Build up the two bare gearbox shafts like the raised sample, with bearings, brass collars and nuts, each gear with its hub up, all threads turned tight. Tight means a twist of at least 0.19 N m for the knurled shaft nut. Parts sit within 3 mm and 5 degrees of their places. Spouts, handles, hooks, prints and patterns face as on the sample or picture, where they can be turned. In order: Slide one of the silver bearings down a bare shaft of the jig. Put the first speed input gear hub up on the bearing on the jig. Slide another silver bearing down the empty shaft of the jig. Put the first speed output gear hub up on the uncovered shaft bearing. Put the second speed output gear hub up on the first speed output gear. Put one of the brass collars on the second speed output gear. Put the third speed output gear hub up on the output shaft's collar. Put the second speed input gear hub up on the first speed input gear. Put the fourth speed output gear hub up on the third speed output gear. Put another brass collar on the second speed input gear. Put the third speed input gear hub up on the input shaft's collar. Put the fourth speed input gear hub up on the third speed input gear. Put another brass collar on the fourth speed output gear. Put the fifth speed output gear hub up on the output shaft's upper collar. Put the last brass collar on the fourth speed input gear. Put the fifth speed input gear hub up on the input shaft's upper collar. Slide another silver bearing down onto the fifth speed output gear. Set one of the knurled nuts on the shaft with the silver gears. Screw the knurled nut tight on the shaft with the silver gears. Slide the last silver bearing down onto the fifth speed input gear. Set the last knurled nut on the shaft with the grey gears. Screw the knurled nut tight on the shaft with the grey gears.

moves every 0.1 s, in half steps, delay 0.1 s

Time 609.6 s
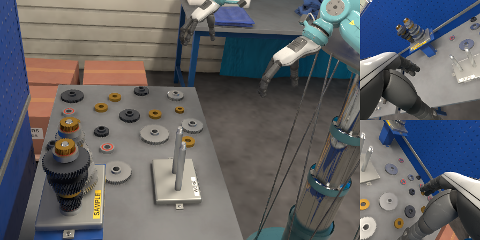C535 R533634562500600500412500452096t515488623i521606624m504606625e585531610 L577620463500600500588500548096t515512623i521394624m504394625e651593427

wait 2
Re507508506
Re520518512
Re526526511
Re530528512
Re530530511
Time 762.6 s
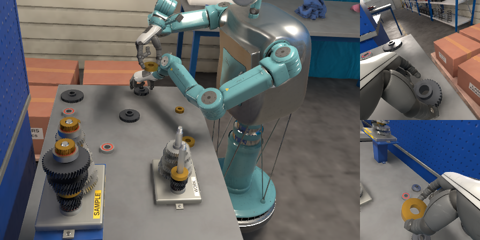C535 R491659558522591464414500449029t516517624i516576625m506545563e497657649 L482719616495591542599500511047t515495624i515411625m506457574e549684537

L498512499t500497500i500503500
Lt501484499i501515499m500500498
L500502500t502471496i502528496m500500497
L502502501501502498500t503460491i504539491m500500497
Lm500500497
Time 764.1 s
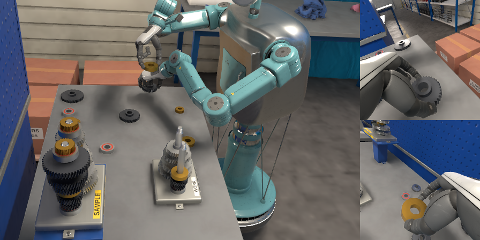C535 R491659558522591464414500449029t516517624i516576625m506545563e497657649 L494706602496590543599500510038t514490624i515417625m506456563e554681521

L556452420498500499500t503468494i504531494e541472422
L552454417t503461490i504537490e548472424
L550456416t504459489i504540489e554472426
L547458413t504459489e560470425
L544458410t504461490i503539490e568466428
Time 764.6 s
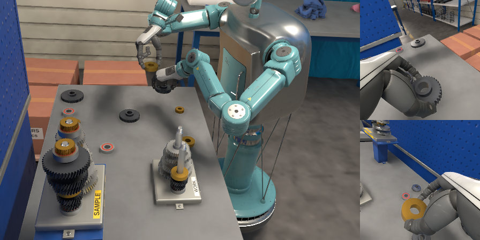C535 R491659558522591464414500449029t516517624i516576625m506545563e497657649 L509693578495591542599500511037t514488625i518417626m506455563e568674501

L542458410t504463491i501536491e577462432
L540460409t504467493i501533493e584460438
L536460408t504471494i504529494e588458444
L533462405t503475496i504525496
L529462404t501477496i503523497
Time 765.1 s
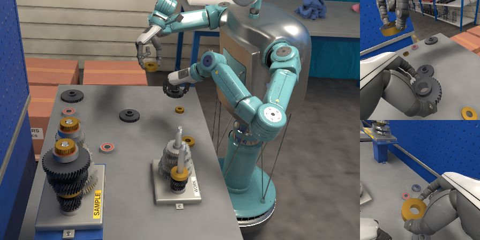C535 R491659558522591464414500449029t516517624i516576625m506545563e497657649 L518684556496591542599500511038t516489625i515417625m506455563e590664485

L527462404t500478497i502522497
L525464403t501477497i502523497
L521466402t502471495i503528495
L517466401t503466493i504533493
L515468400t503462491i504536491
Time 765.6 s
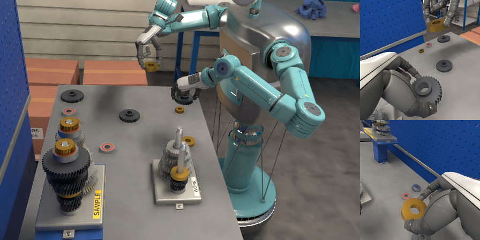C535 R491659558522591464414500449029t516517624i516576625m506545563e497657649 L524675530496591542599500510038t515489625i515417625m506455563e613654480

L512468399t503461490i504537490
L508468398i503537490
L506470398t503463491
L503472399t504465492i502535492
L499474398t503467493i502532493
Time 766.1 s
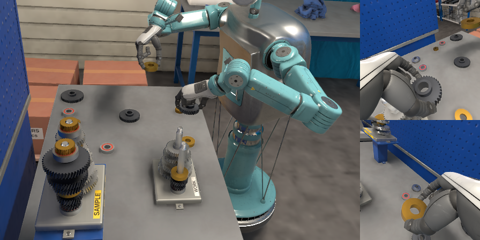C535 R491659558522591464414500449029t516517624i516576625m506545563e497657649 L526666500496591542599500510038t515489625i516417625m506455563e620649480

L494478396t503470494i502529494
L491480398t503473495i502527495e463502498
L487482399t503475496i503525496e452502499
L482488400t502476496i503524496e442498500
L480500409
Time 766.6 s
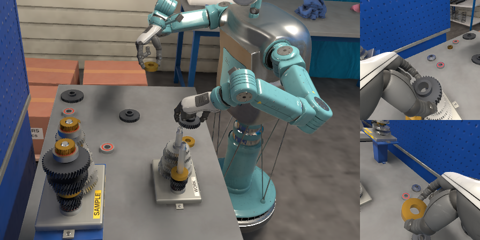C535 R491659558522591464414500449029t516517624i516576625m506545563e497657649 L523662473496590543599500510038t516489624i515417625m506455563e609650480

L481510426t501474496i502525496
L486516453t502470495i503529495
L492520475t502468493i503531493
L496512491t502467493i503532493
L499504498t502466493
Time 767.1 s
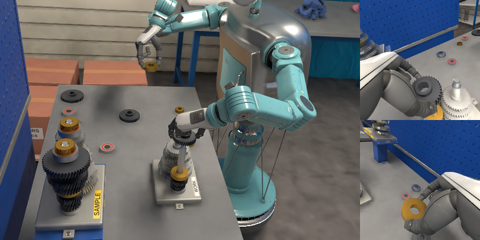C535 R491659558522591464414500449029t516517624i516576625m506545563e497657649 L520666463496591542599500510038t515489624i515418625m506455563e601650480

hold
Lt502467493
R499498502 L499500502t502468494i504530494
R496494513 L499508502t502469494
R490490528 L499518504t502470494i504529494
R482484549 L499526502i503529494
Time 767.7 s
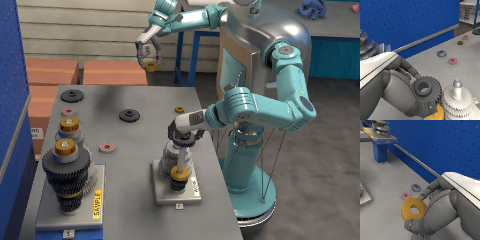C535 R491658560522591464414500449029t516517624i516576625m506545563e497657651 L520667463496591542599500511038t515489624i515418625m506455563e602651480

R476480564 L500532500t502469494i503530494
R476480562 L500534500i502530494
R482484551 L500534500
R489492530 L500540500
L500550500
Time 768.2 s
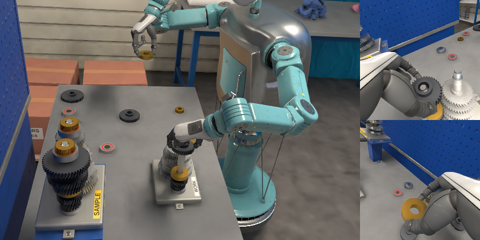C535 R485654574521591463414500449029t516517624i516576625m506545563e495657662 L520678464496591542599500511038t515490624i515418625m506455563e604655481

L500562500
L500570500t502470494i503528494
R500498500 L499562502
L499548502
L500532500
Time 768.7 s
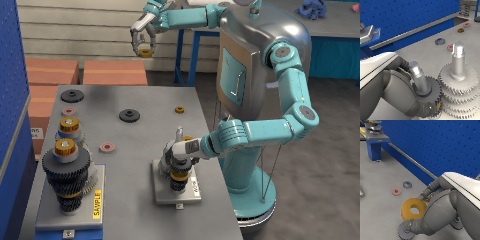C535 R485654574522591464414500449029t516517624i516576625m506545563e495657662 L520694464496591542599500510038t514490624i515418625m506455563e606660481

L500520500t502477497i502521497
L499510502t501492500i501507500
L499504502t500501500i500499500
Lt500501500i500499500
Lt500501500i500498500
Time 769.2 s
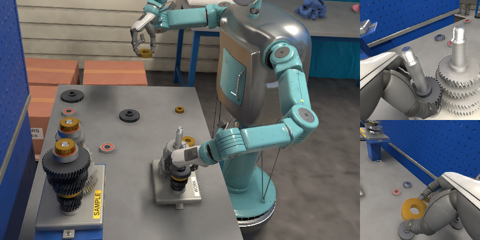C535 R485654574522591464414500449029t516517624i516576625m506545563e495657662 L520697464496591542599500511041t514492624i515417625m506455563e606661481

Lt500501500i500498500
Lt500505500i500495500m500500502
Lt501507500i500493500m500501506
Lt501504500m500502507
L501498498i501498500m500501507
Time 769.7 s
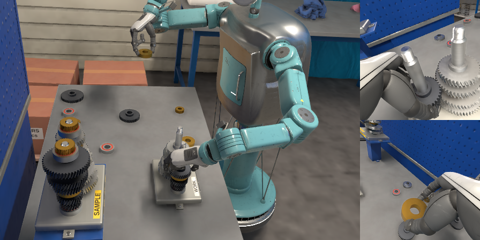C535 R485654575522591464414500449029t516517624i516576625m506545563e495657662 L520697464496591542599500510050t515498624i515410625m506456566e606661481

L501492498t500499500m500500506
L500480500
L500462500e501480496
L500442500
L500420500m500500501
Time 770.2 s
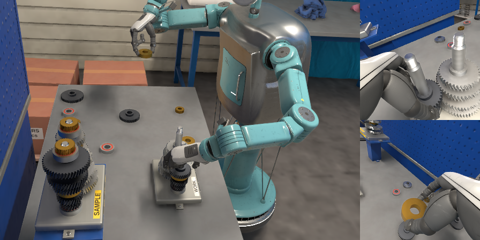C535 R485654574522591464414500449029t516517624i516576625m506545563e495657662 L520691464496591542599500511050t515498624i516409625m506457574e606658481

L501404502
L500404515
L497420532
L492454564
L487486590t500503500i499497500
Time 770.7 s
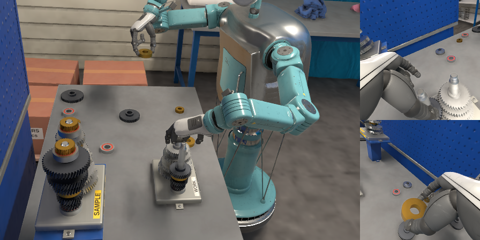C535 R485654574522591464414500449029t516517624i516576625m506545563e495657662 L519668471496591541599500511050t515498624i516409625m506457574e605652480

L482510601t500506500i499493500
L478518602
L474524599i500497500e502506501
L473526596
L471530596
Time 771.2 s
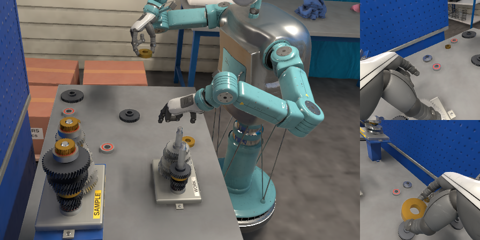C535 R485654575522591464414500449029t516517624i516576625m506545563e495657662 L514672495496591541599500511059t515504624i515403625m506457574e607654480

L467532595
L464534592
L463538589
L459540588
L457542588
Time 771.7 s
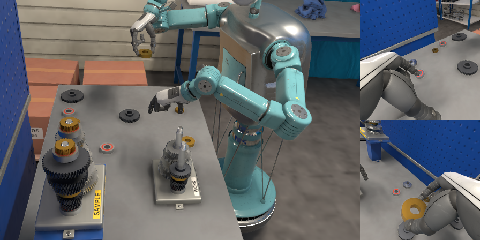C535 R485654575522591464414500449029t516517624i516576625m506545563e495657662 L505682520496591542599500510059t515504624i515403625m506457574e596661483

L455542585e442524521
L454544583
L453546578
L451550578
L450552575
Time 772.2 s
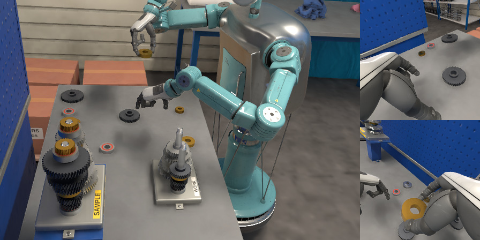C535 R485654574522591464414500449029t516517624i516576625m506545563e495657662 L492694542496591542599500510059t515504624i515403625m506457574e579669491

L448554573
L447556570
L446556566
L453554555
L461550543
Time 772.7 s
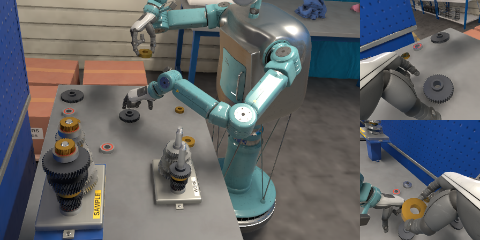C535 R485654575522591464414500449029t516517624i516576625m506545563e495657662 L477710562496591542599499510059t515504624i515403625m506457574e565677505

L474540528e480512528
L486528515
L493514504
R502498501
hold
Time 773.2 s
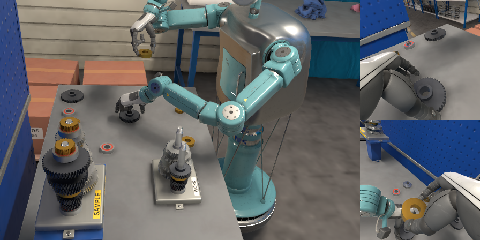C535 R485654575522591464414500449029t516517624i516576625m506545563e495657662 L473716566496591542599500510059t515504624i515403625m506457574e562679510

hold
L502514499502498501500
L502526499t500497500i500502500
L502524499t500492500i500508500
L500512500t500497500i500503500
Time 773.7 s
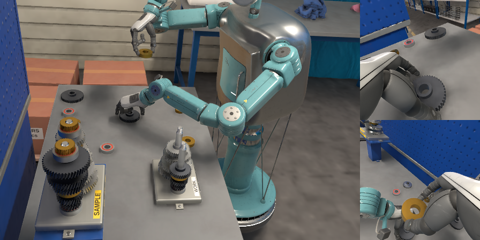C535 R485654575522591464414500449029t516517624i516576625m506545563e495657662 L474720566495590543599500511054t515500625i515406626m506457574e563681510

Lt501490501i501510501m500500498
Lt501475500i501525500m500500497
Lt502460496i503540496m500500497
Lt502459494i503540494m500500497
Lt502458493i503541493m500500497
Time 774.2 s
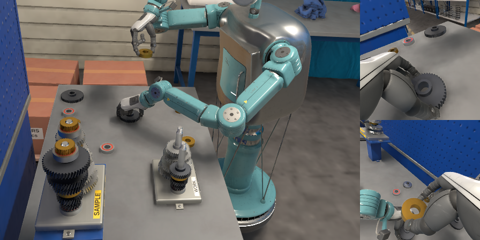C535 R485654575522591464414500449029t516517624i516576625m506545563e495657662 L474720566495590543599500511049t515497625i515410626m506457571e563682510

L500500500m500500497
L501492498m500500497
L503482497500498500500m500500497
L505462491
L509440484499498502500m500500497
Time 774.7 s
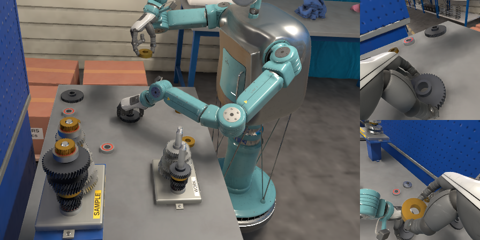C535 R485654575522591464414500449029t516517624i516576625m506545563e495657662 L474717565495590542599500512048t514496625i514410626m506456566e563681509

L514420473500498500500
L520412464500498500500
L522408458500496500500m500499498
L524412457e517454463
L524412457500498500500e518452464
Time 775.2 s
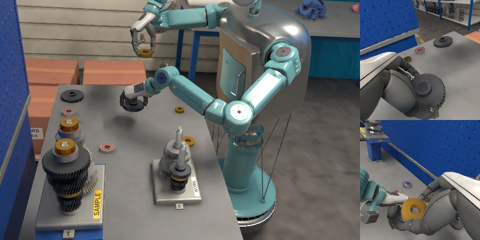C535 R485654575522591464414500449029t516517624i516576625m506545563e495657662 L479698557493591542599500515049t514496625i514410626m506456563e566671500

L525412455500498500500
L525412455
L525414455500498500500
L525416455500496500500
L524420459
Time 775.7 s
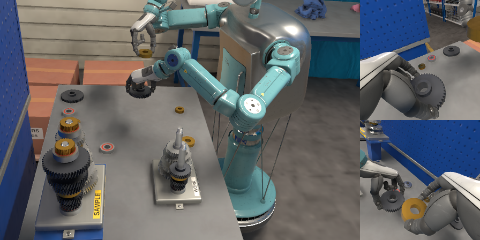C535 R485654575522591464414500449029t516517624i516576625m506545563e495657662 L485675545492591542599501517049t514496625i514410626m506455563e571660493

L520432466500498500500
L515448475
L508470486
hold
hold
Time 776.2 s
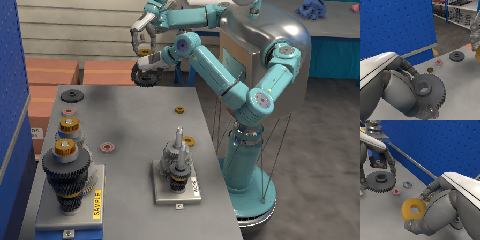C535 R485654575522591464414500449029t516517624i516576625m506545563e495657662 L489662538492591542598501518049t514496625i514410626m506455563e573655491

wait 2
B500501501
B503508507
B508520519
B512534532
B516545542
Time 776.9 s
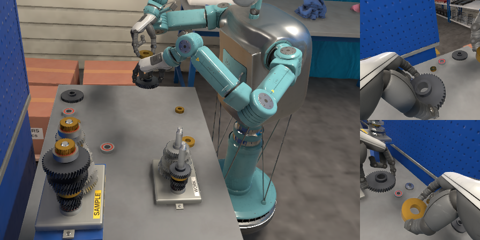C535 R487654564523590464416500446029t516517624i516576625m506545563e493657647 L492662528490591541598501522049t514496625i514410626m506455563e580655480

B518552547
B519554549
B518551548
B516545543
L501496504 B512535533
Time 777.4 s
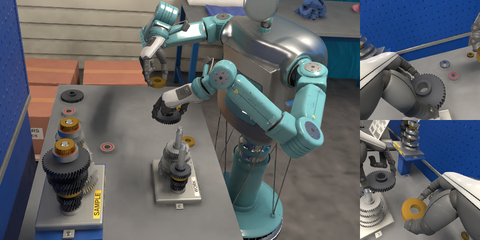C535 R503654507530591470428500430029t516517624i516576625m506545563e492657595 L515662473482590539591501541049t514496625i514410626m506455563e608655447

B508522521
B503509509
hold
hold
hold
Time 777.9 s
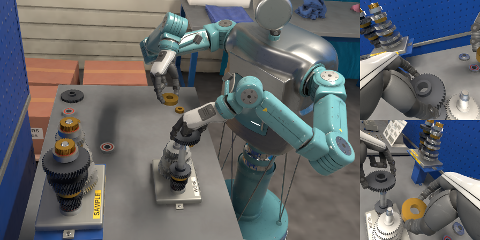C535 R508654498531591471431500428029t516517624i516576625m506545563e493657584 L521662464481590538590501544049t514496625i514410626m506455563e615655441

hold
hold
hold
L498514501
L496528501
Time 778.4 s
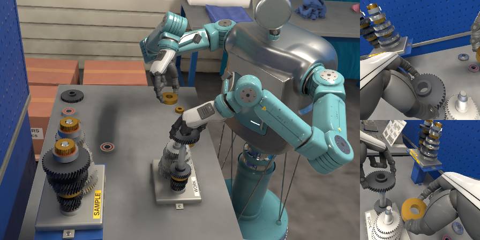C535 R508654498531591471431500428029t516517624i516576625m506545563e493657584 L521663464481591538590501544049t514496625i514410626m506455563e615656441

L498530501
L500522500
L502524501
L502528501
L500534500
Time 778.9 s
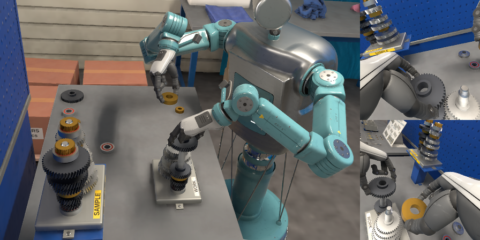C535 R508654498531591471431500428029t516517624i516576625m506545563e493657584 L520671464481590538590501544049t514496625i514410626m506455563e617660441

L500534500t502459493
L500544500
L500554500
L500558500
L500552500
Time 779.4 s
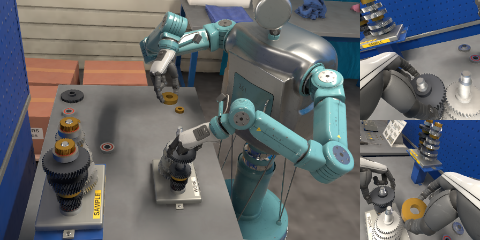C535 R508654498531591471431500428029t516517624i516576625m506545563e493657584 L520683464481590538590500544049t513497625i514410626m506455563e619666442

L500538500
L500524500t503468497i504531497
L500512500t501489500i501511500
Lt500501500i499500500
Lt500501500i499499500
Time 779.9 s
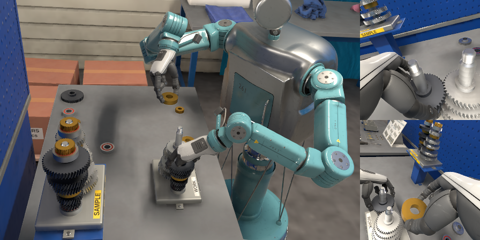C535 R508654498531591471431500428029t516517624i516576625m506545563e493657584 L520691464481590538590501544051t513498624i514409626m506455563e621669443

Lt500501500i499498500
L502492501t500501500i500498500
L502482501t500505500i500495500m500500502
L500462500t501505500i501495500m500501506
L500444500t502504500i501497500
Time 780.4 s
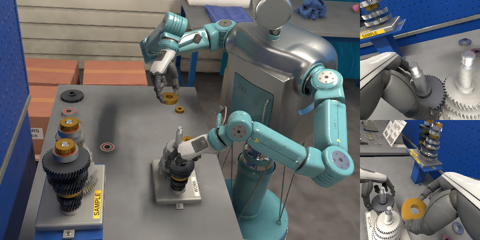C535 R508654498531591471431500428029t516517624i516576625m506545563e493657584 L520688464481591538590501544058t513503624i513404626m506456564e620667442

L500420500t502501500i501499500m500500506e484458491
L503406503500502500500m500500506
L519410522501506502500
L535428547505512504500m500500503
L547456569509518507500
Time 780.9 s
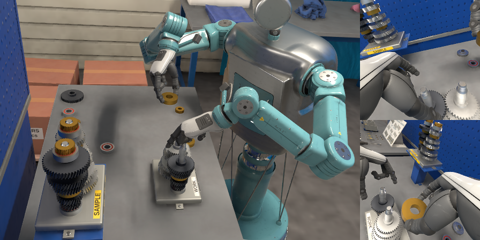C535 R508654498531591471431500428029t516517624i516576625m506545563e493657584 L524666469481590540592502540061t515505624i515402626m506456573e618658440

L548482582508522508500t500497500i500502500
L542504589508522508500t500491500i500507500
L534520593510522507500t500488500i500511500
L526536592509520507500t500490500i500510500
R501500498 L518548590507518506500t500495500i500503500
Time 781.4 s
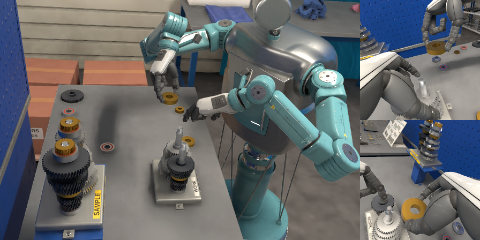C535 R508654498531591471431500428029t516517624i516576625m506545563e493657584 L534666490483585549597506524046t515495624i515411626m506456574e622663441

R507506491 L509558586505516505500t501482499i502516499m500500498e492536512
R513514483 L504564582503512503500t500499500i500502500m500500501
R523526469 L499570577t501487499i501512499m500500499
R528536458 L495576571499502498500t499507500i499494500m500500501
R533538455 L490580566495498496500t500506500
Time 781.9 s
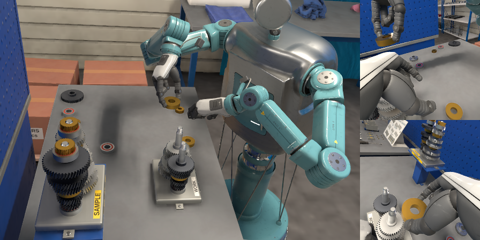C535 R512659491531591471431500428029t516517624i516576625m506545563e496660580 L535685514486584553599508514028t515483624i516423625m506456573e617675446

R531536457 L489584561493494496500
R524528467 L488588557493490494500
R517518478500502500500 L487588548492488492500
R509506490 L487582538490488491500
R503502497 L491572526490488493500
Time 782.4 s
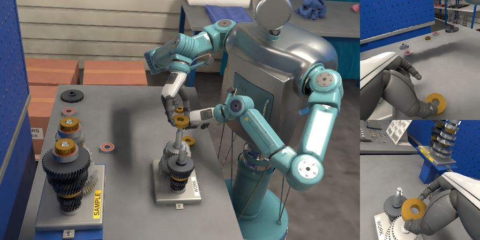C535 R518666484531591471430500428029t516517624i516576625m506545563e499662574 L532708528487588546598503522040t515491624i515416626m506456574e608689458

L494554515491490493500
L496534507493492494500
L499518502
L500506500
hold
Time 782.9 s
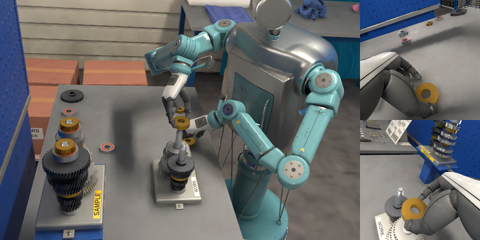C535 R518666484531591471430500428029t516517624i516576625m506545563e499662574 L531716530488591541596500527040t515491624i515416626m506456574e606694462

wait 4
L499500502
hold
hold
hold
R498508501 L500514500500498500500
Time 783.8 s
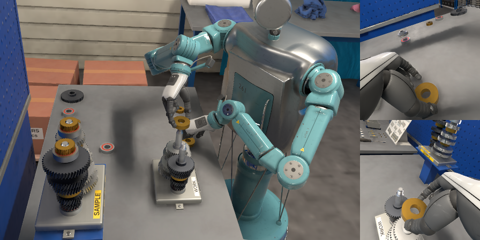C535 R518666484531591471430500428029t516517624i516576625m506545563e499662574 L531716530488591541596500527040t515491624i515416626m506456574e606694462

R496520501 L501526498t500496500i500502500e508504500
R496530501 L501522498t500494500i500508500
R498534499 L500512500t500494500i500511500
R500534500 Lt500496500i500505500
R500536500 Lt500497500i501500500
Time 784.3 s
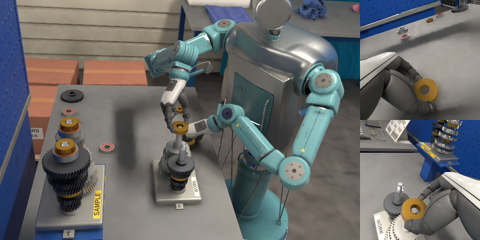C535 R517673484531591471431500428029t516517624i516576625m506545563e500667576 L531720530488591540596500528031t515486624i515423626m506456574e607695463

R500546500 Lt501487498i502514497m500500499
R498556499 Lt502472494i504530492m500500497
R498544499t502527494i503473493 Lt503461488i505540485
R498528499t501521496i502480495 L500498500m500500497
R498514499t500507499i500493499 L501492498t503461487i504539485m500500497
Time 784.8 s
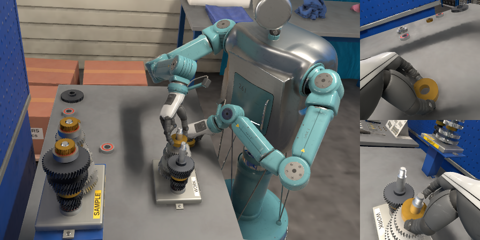C535 R517684484531591471431500428029t516516624i516575625m506545563e501674579 L531720530488591540596500528028t515483624i516426625m506456571e607695463

Rt500499500i500501500 L501480496t503463489i504537487m500500497
R500502500i500502500 L502462486t504468491i503533489m500500497
R499502502t500499500i500502500 L506448477t505472493i500529491m500500497
R495498505500502500500t500499500i500502500 L511432461t506476495i500525494m500500497
R487492511500506500500t500495500i500505500m500500502 L514422450t505480496i502520495m500500497
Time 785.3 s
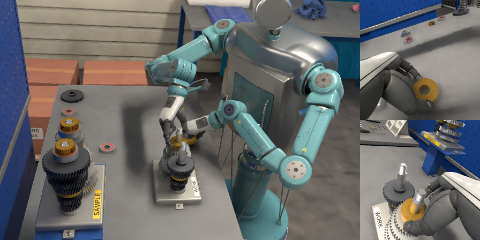C535 R517685484530591471430500428033t516513625i516578625m506545563e501674579 L532712526488591540596500528028t515484624i514426625m506456567e607690458

R472486519500512500500t499493500i499507500m500499506e487488517 L516420442t502484497i502516497m500500497
R457484527500514500500t499495500m500500506 L517420440t501487498i501514497m500499498
R433492533500514500500t499498500m500500506 L517422440e524440457
R415504536500512500500t500499500i500503500m500500505 L517424440t501482497i502518496m500499499
R405514536500512500500t500498500i500503500m500499505 L517424440t501477496i503522495
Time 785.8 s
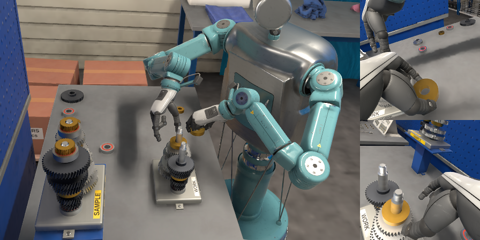C535 R505683490527591467423500436042t515507625i515585625m506544570e497673588 L537691510488591540596500528029t516485624i514425625m506455563e613675447

R406522532500514500500i500503500 L516428442t502474495i504524494
R407528528500514500500t500499500 L513440454
R406532526500514500500 L510454465t501476495
R406534524499514502500 L505474483
R408536524499514502500
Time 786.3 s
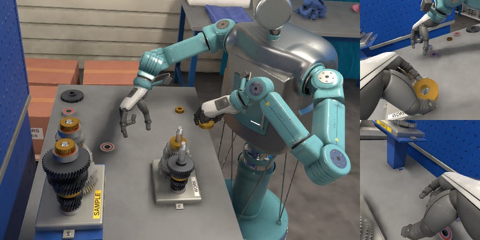C535 R479690498523590464416500446045t515505625i515588625m506543574e495674597 L540675498488591540596500528029t516484624i516425625m506455563e618666442

R409538522500514500500
R409540520500514500500e497498510
R410544518499514502500
R409546520499514502500
R414548519500514500500
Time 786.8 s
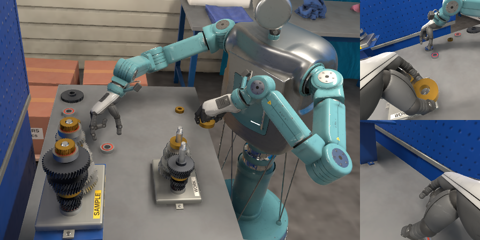C535 R452702504518590461409500458045t515505625i515588625m506543574e495675599 L540675498488591540596500528029t515484624i516425625m506455563e618666442

R416550518500514500500
R427548515499514502500
R443544511499514502500 Lt503475495
R465536507499512502500
R481528503501510502500
